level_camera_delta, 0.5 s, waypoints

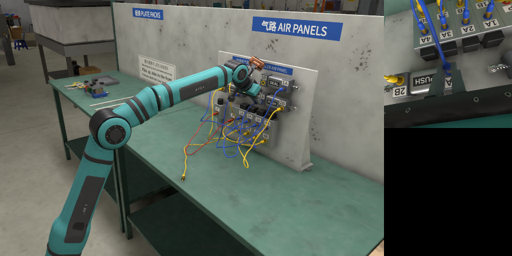R 300 447 1301, 55 71 43, -61 0 79, 13. Base. Camera 1597, 0 41 91, 100 0 0

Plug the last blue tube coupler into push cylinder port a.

R514503510501500499488 B500500500
